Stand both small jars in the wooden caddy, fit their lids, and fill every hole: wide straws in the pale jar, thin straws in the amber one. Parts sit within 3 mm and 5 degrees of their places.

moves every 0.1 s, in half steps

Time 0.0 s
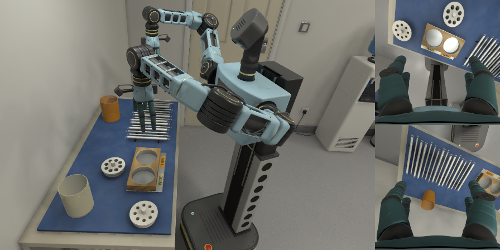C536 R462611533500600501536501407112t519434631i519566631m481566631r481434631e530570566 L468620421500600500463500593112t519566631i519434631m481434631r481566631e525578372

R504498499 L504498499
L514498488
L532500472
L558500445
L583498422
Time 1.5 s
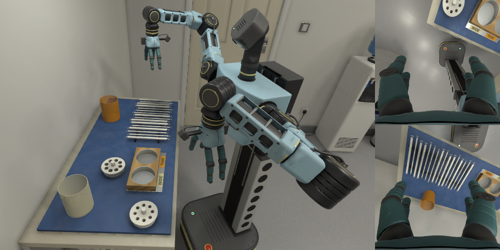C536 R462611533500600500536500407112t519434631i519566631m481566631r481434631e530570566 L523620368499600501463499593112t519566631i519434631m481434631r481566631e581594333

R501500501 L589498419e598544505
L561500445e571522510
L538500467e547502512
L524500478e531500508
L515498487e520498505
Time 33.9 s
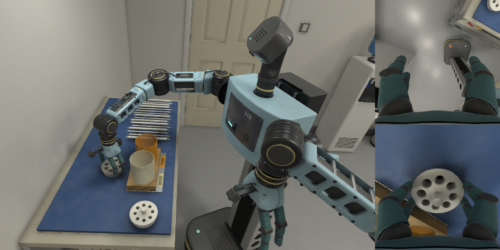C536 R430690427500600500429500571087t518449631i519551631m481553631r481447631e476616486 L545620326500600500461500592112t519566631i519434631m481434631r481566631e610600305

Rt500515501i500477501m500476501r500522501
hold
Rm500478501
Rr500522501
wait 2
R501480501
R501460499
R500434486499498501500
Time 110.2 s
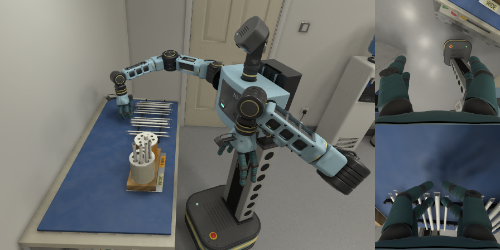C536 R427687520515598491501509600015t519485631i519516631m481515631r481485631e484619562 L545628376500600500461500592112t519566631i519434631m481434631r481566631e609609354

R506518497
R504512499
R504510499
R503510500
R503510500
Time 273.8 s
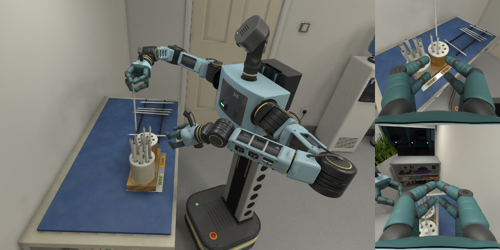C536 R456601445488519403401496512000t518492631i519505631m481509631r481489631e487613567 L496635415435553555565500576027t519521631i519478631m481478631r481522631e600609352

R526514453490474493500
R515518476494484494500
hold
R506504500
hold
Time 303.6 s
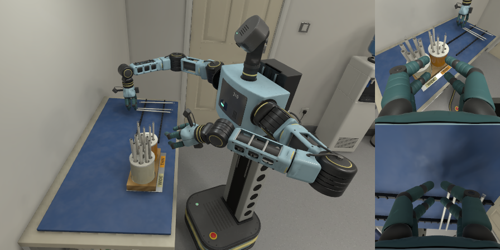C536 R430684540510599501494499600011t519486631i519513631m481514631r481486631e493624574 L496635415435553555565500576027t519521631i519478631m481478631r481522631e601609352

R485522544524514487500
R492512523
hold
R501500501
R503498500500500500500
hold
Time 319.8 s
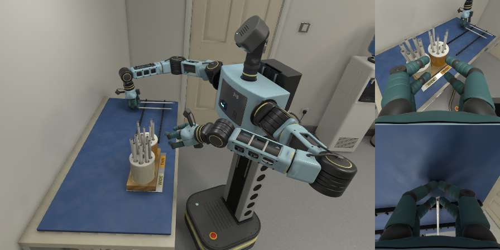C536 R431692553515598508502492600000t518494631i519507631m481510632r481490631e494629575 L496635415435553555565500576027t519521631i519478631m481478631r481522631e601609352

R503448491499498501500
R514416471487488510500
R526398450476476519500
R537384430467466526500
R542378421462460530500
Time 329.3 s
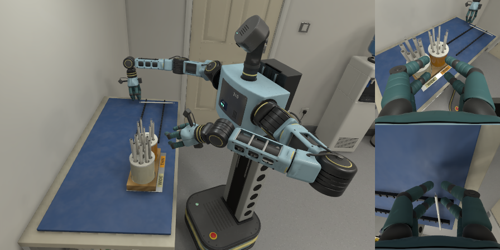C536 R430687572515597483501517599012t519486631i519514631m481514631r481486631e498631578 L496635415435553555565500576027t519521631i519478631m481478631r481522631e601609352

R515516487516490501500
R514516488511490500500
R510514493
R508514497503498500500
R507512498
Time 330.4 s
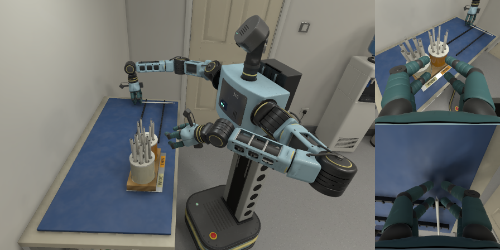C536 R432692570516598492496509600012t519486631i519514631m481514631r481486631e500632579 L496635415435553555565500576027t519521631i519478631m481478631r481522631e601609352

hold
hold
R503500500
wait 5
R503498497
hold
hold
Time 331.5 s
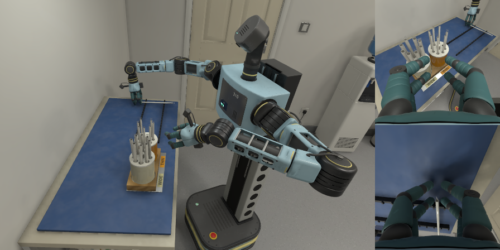C536 R432692570516598492496509600012t519486631i519514631m481514631r481486631e500632579 L496635415435553555565500576027t519521631i519478631m481478631r481522631e601609352

hold
Rt500505500i500495500m500495500r500506500
hold
Rt500505500m500495500
Rt500505500i500495500m500499500r500501500
Rt500505500i500495500
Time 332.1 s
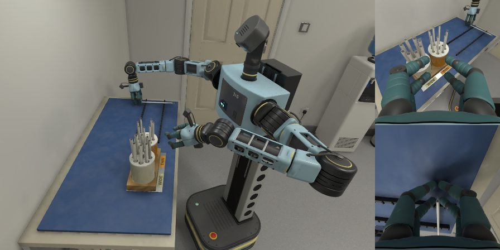C536 R432692570516598492496509600001t518492631i519509631m481511632r481490632e500632579 L496635415435553555565500576027t519521631i519478631m481478631r481522631e601609352

Rt500504500i500495500
Rt500501499i500498499m500495498r500506498
Ri500498498
Rt500503498i500496498m500493498r500507498
Rt500503499
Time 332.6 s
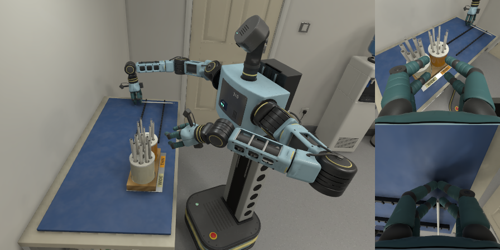C536 R432692570516598492496509600000t518493631i519507631m481511631r481491632e500632579 L496635415435553555565500576027t519521631i519478631m481478631r481522631e601609352

R503494500i500497499
R501474499
R501450493499498501500
R506426467489490512500
R517410436476482522500
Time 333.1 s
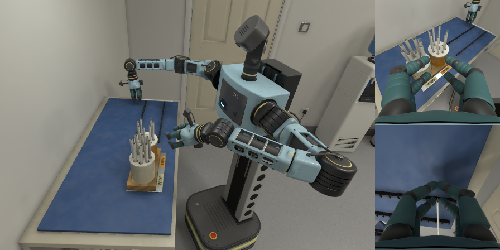C536 R432686568514599491494510599000t518494631i519507631m481510631r481491632e501630581 L495635415435553555565500576027t519521631i519478631m481478631r481522631e601609352

R528398410465474530500
R533394396460470533500
R535392389458466535500
R533392385457466536500
R534392383457466536500
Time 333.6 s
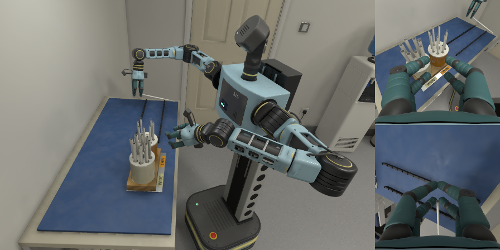C536 R437664546495594467467530590000t518494631i519507631m481510631r481491632e513614590 L496635415435553555565500576027t519521631i519478631m481478631r481522631e600609352

R534394383457468536500e543456516
R537396383458468535500
R537396383458466535500
R539398382461466535500
R537400380461466535500
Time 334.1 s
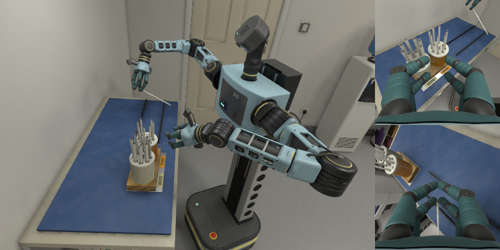C536 R444641521483578439438540568000t518494631i519507631m481510631r481491632e519608592 L496635415435553555565500576027t519521631i519478631m481478631r481522631e600609352

R539402379461466535500
R539406376461466535500
R541412373461466538500
R543416369463466539500
R544420368461466540500
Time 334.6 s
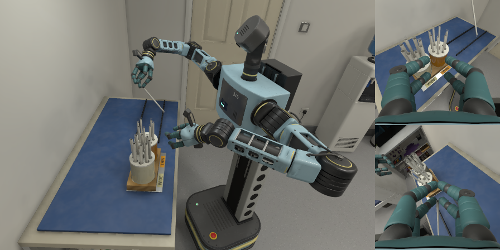C536 R452622493484554417415534539000t518494631i519507631m481510631r481491632e513613590 L496635415435553555565500576027t519521631i519478631m481478631r481522631e600609352

R544424365461466540500
R544430362461468540500
R545434360463468539500
R544440368464470537500e416554414
R542448382468474533500
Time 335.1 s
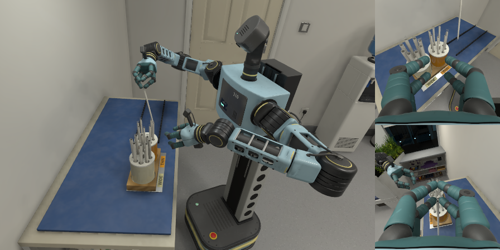C536 R460607464494527404401513510000t518494631i519507631m481510631r481491632e496627577 L496635415435553555565500576027t519521631i519478631m481478631r481522631e600609352

R531468413475480526500
R522486446483488517500
R511498474
R505500491496498504500
R504500499
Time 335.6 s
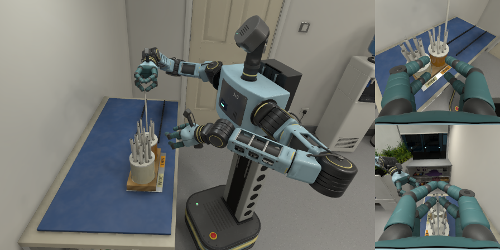C536 R465603452500516401400501500000t518494631i519507631m481510631r481491632e489631568 L496635415435553555565500576027t519521631i519478631m481478631r481522631e601609352

hold
hold
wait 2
R500500503
Rt500502499
hold
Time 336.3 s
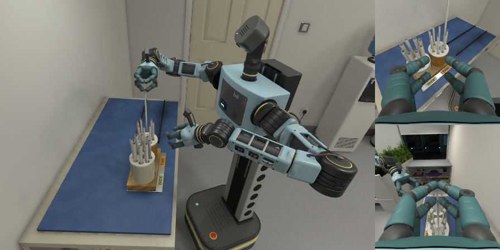C536 R464603452500516401400501500000t518494631i519507631m481510631r481491632e489631568 L496635415435553555565500576027t519521631i519478631m481478631r481522631e601609352

hold
R503502503
R504504504497500500500
R504508504
R506512503
R504518501
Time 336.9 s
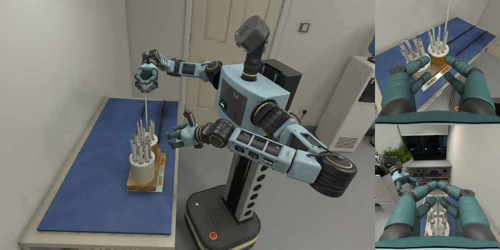C536 R465605452500514401400501500000t518494631i519507631m481510631r481491632e490632569 L496635415435553555565500576027t519521631i519478631m481478631r481522631e601609352

R503526500
R501538501
R501554501
R501574501
R501590499
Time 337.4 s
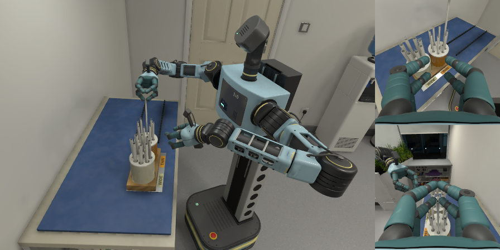C536 R465616452500514401400501500000t518494631i519507631m481510631r481491632e493635571 L496635415435553555565500576027t519521631i519478631m481478631r481522631e601609352

R501594499
R503592500
R503576500
R503558500
R503534500
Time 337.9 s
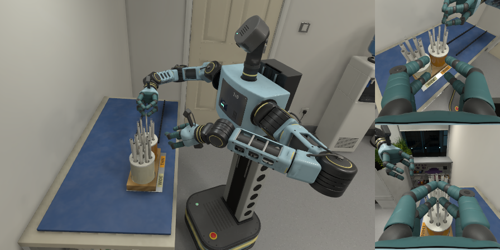C536 R465633451500514401400501500000t518494631i519507631m481510631r481491632e497642573 L496635415435553555565500576027t519521631i519478631m481478631r481522631e601609352

hold
hold
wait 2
Rt500501499i500498499m500496498r500505498
Rt500497500i500502500m500499499r500501499
Rt500493500i500506500m500503499r500497499
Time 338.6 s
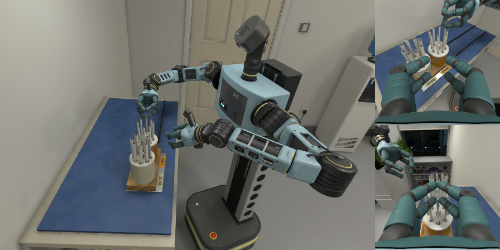C536 R465634451500515401400501500000t518492631i519508631m481510631r481490632e498643573 L496635415435553555565500576027t519521631i519478631m481478631r481522631e601609352

Rt500493500i500507500m500504500r500495499
Rm500504500r500495499
Rm500502500r500497500
R502496510i500501500
R501490525
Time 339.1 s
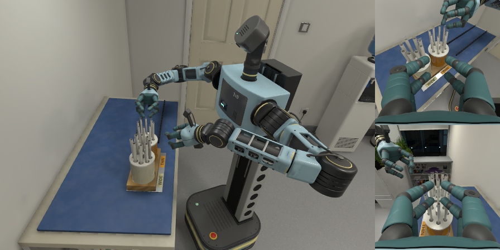C536 R465634452500515401400501500012t519486631i519514631m481514631r481486631e498643573 L496635415435553555565500576027t519521631i519478631m481478631r481522631e601609352

R502478538
R502468544e518470531
R502468535e512474522
Re506484511
R502490507
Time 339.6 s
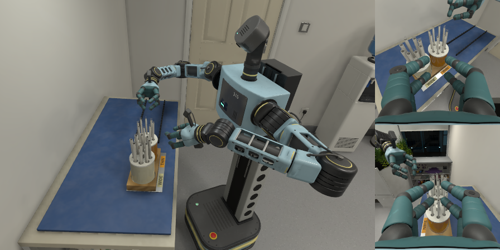C536 R465629459500515401400501500012t519486631i519514631m481514631r481486631e501638578 L496635415435553555565500576027t519521631i519478631m481478631r481522631e601609352

hold
hold
hold
R502486518t500488500i500513500m500513500r500488500
R501470537t500476500i500524500m500524500r500476500
R500450564t500469500i500532500m500532500r500468500
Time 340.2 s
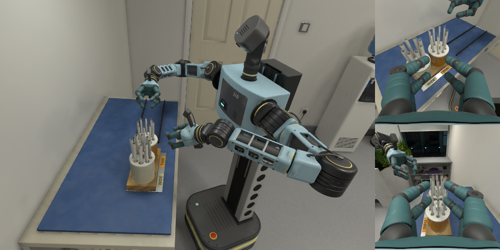C536 R465627461500515401400501500033t519475631i519524631m481524631r481476632e502636580 L496635415435553555565500576027t519521631i519478631m481478631r481522631e601609352

R500438581t500477500
R500430586e546452542
R503428583499498501500e542492529
R503432581
R500438581
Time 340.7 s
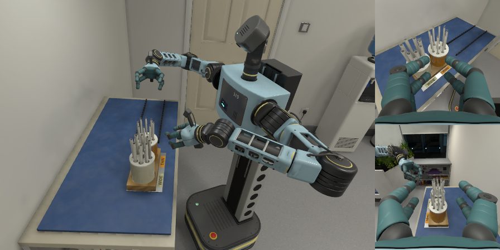C536 R465613478501515401400500499079t518452631i519548631m481548631r481452631e511629588 L496635415435553555565500576027t519521631i519478631m481478631r481522631e601609352

R500446572
R500458555
R502472535
hold
hold
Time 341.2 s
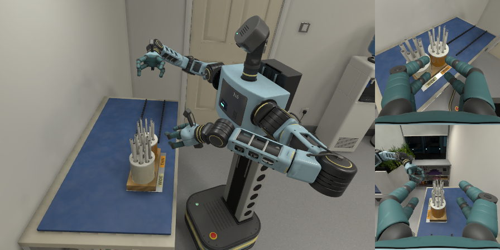C536 R465604489501515401400501499080t518452631i519548631m481548631r481452631e513635588 L496635415435553555565500576027t519521631i519478631m481478631r481522631e600609352

hold
hold
L510494484500502500500t500513500i500488500m500488500r500512500
L519490466500504500500t500522500i500479500m500479500r500521500
L530484440500508500500
L537480424500510500500
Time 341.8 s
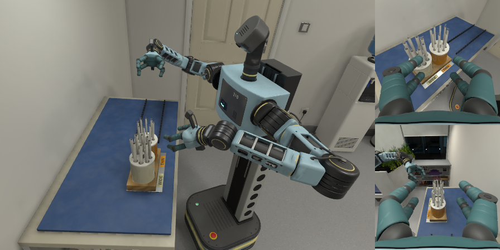C536 R464604489501514401400501499080t518452631i519548631m481548631r481452631e513635588 L498633410436553556566500575061t519540631i519462631m481462631r481537632e604612353

L542476419500512500500
L539476421500512500500
L533482437500510500500
L523488456499508499500r500501500
L514492474
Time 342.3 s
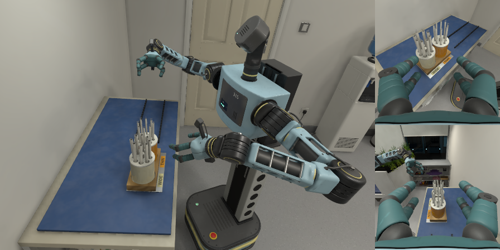C536 R465604489501515401400501499080t518452631i519548631m481548631r481452631e513635588 L505629395441553561572500569070t519543631i519457631m481458631r481542631e612618354

hold
L503498497500500500500
hold
hold
hold
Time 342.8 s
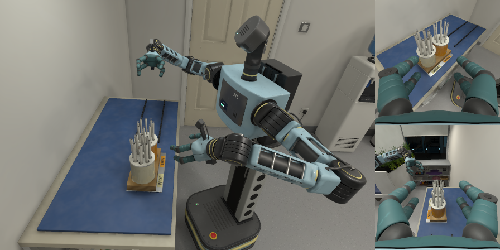C536 R464604489501515401400501499080t518452631i519548631m481548631r481452631e513635588 L506629394442553562572500569070t519543631i519457631m481458631r481543631e612618355

hold
hold
hold
hold
hold
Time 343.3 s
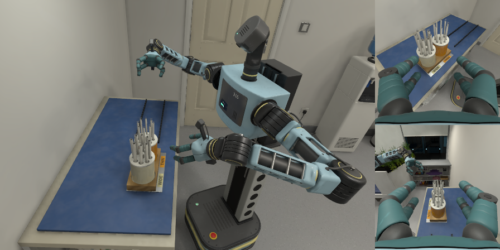C536 R464604489501515401400501499080t518452631i519548631m481548631r481452631e513635588 L506629394442553561572500569070t519543631i519457631m481458631r481543631e612618355

done
